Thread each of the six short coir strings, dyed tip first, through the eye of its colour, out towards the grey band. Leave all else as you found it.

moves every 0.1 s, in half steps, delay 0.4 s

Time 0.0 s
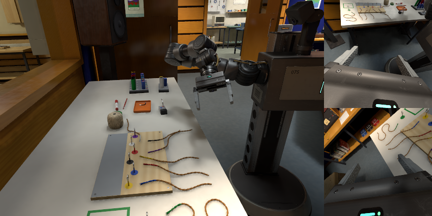C525 R546577419501561421406528520110e516548525 L675568378419553525534507594110e773550407

hold
R500496500 L500498500
R500490500e500490500 L500490500e500490500
R500478500e500478500 L500478500e500478500
R500466500e500466500 L500466500e500466500
R502456500e500460500 L502458502e500458500
R502448500e500454498 L502448500e498452500
R500448500e500454498 L500448500e498452500
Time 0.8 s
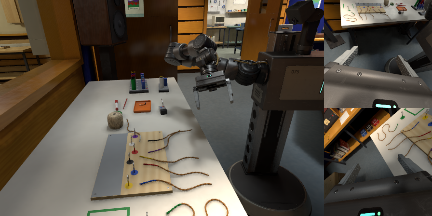C525 R546575418501561421406528520110e516546525 L675566378419553525534507594110e773548407

R500452500e500456500 L500452500e500454500
R500458500e500458500 L500456500e500456500
R500460500e500460500 L500458500e502458500
R500460500e500460500 L500460500e500460500
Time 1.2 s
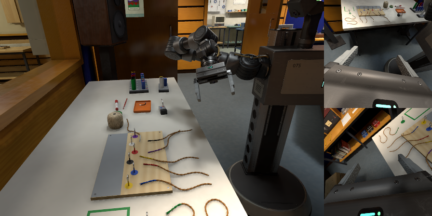C525 R546566418501561421406528520110e516538525 L675557378419553525534507594110e773539407

R500460500e500460500 L500462500e500462500
R500460500e500460500 L500462500e500462500
R500460500e500460500 L500460500e500460500
R500460500e500460500 L500458502e502458500
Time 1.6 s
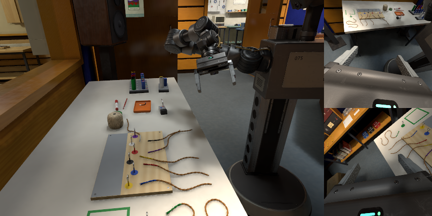C525 R546557418501561421406528520110e516529525 L675548378419553525534507594110e773531407

R502460500e500458500 L502458502e502458500
R502456502e500458500 L502456500e500458500
R500456500e500458500 L500458500e500458500
R500458500e500460500 L500460500e500458500
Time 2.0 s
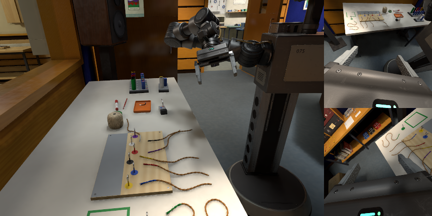C525 R546548418501561421406528520110e516521525 L675539378419553525534507594110e773523407

R500462500e500460500 L500462500e500462500
R500460500e500460500 L500458500e500460500
R500462500e500460500 L500460500e500462500
R500462500e500460500 L500462500e500462500
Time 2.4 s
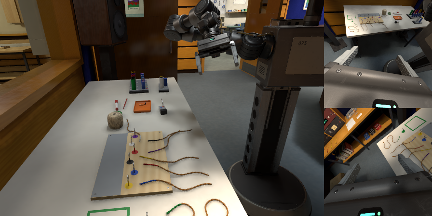C525 R546541418501561421406528520110e516513525 L675532378419553525534507594110e773514407

R500460500e500460500 L500462500e500460500
R500458500e500458500 L500458500e500458500
R502458500e500458500 L500458500e500458500
R502460502e500460500 L500460500e500460500
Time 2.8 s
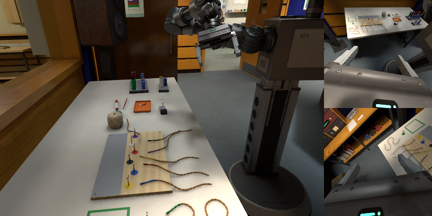C525 R546534418501561421406528520110e516505525 L675524378419553525534507594110e773507407

R500466502e500462502 L502466500e502464500
R500476500e500470502 L502476500e504474498
Re500482502
L500498500
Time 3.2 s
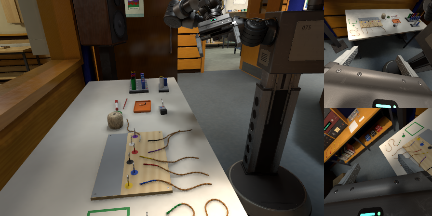C525 R546525418501561421406528520110e516497525 L675516378419553525534507594110e773498407

hold
hold
hold
hold
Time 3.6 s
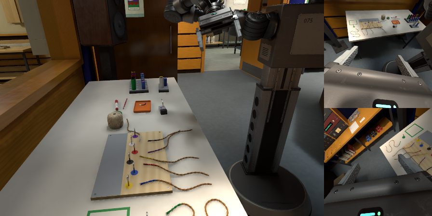C525 R546523418501561421406528520110e516493525 L675514378419553525534507594110e773495407

R498496494498500500500
R494490479494500500500
R485484455488502499500
R473476430482504499500
R463474407478508496500
R449474388474514496500
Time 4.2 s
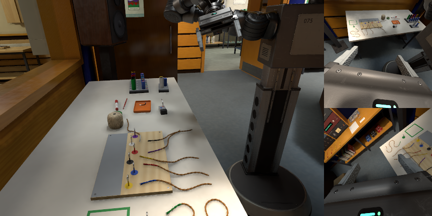C525 R546522418501560420406528520110e515494524 L675513378419553525534507594110e773495407

R432484374472520496500
R416500369474528498500
R400526370478536496500
R389560377484544497500
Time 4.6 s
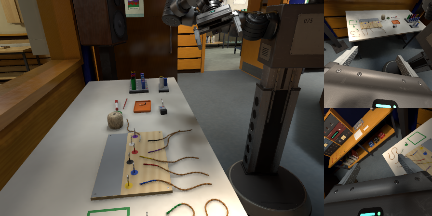C525 R539517400498548412408534520110e511501512 L675513378419553525534507594110e773495407

R382598391494552498500e510600396
R386634415504556498500e526612398
R394670440516558499500e535618406
R410692469526556500500e544612419
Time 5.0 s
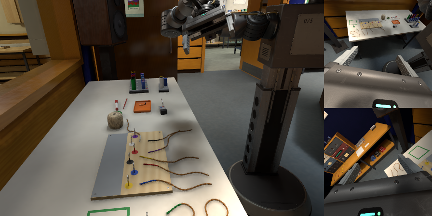C525 R520521374480536409415540535110e510515492 L675513378419553525534507594110e773495407

R432706497534554501500e552610430
R456704521538548501500e555602444
R479690538542542501500e556592454
R494670548542536501500e553580462
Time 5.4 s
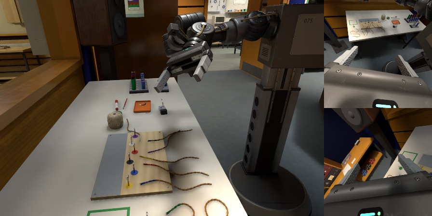C525 R502547361453542423431537562110e516537474 L675513378419553525534507594110e773495407

R504640548536528501500e546564472
R509606545528522500500e536548481
R509568533520514502500e525532490
R507532517510506501500
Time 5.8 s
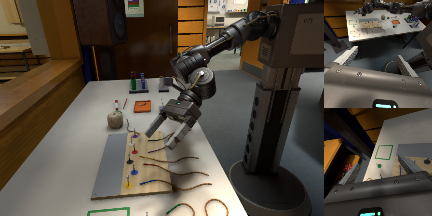C525 R494586365433558454454517587110e527555464 L675513378419553525534507594110e773495407

R502510506504502500500
hold
hold
hold
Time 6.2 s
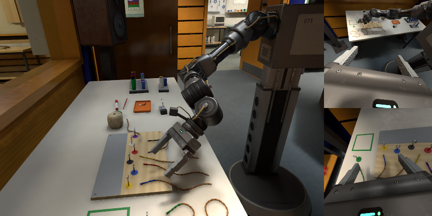C525 R495605372428564473466501594110e532562462 L675513378419553525534507594110e773495407

R496510500500502502460
R490522501500504502460
R486530503498504504460
R484532503498504504500
R484534503498506506460
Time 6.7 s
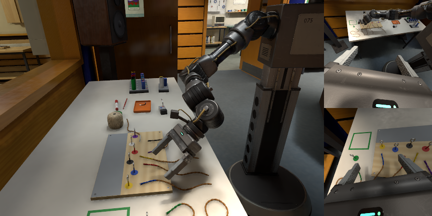C525 R495605373428564474466500594110e532562461 L675513378419553525534507594110e773495407

R484536503500506506460
R484536503500504506460
R482532501498504504469
R484528501
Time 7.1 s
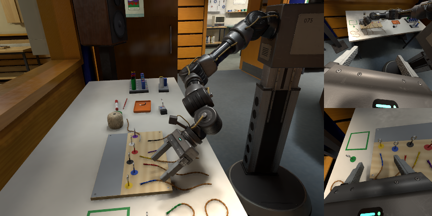C525 R492611373426562476469500595073e532561460 L675513378419553525534507594110e773495407

R486522499
R492516499
R498510498
R500506500
